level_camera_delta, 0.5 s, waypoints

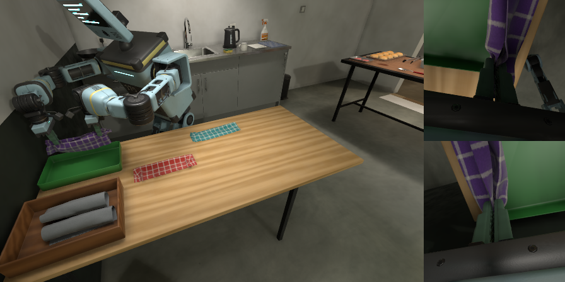R -756 538 772, 2 100 8, 33 7 -94, 3. L -576 538 834, -7 100 5, -34 -7 94, 4. Base. Camera 681, -2 59 81, 100 4 0

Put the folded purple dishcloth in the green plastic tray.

R496582481490496497499 L494584485492496497496 B500500500
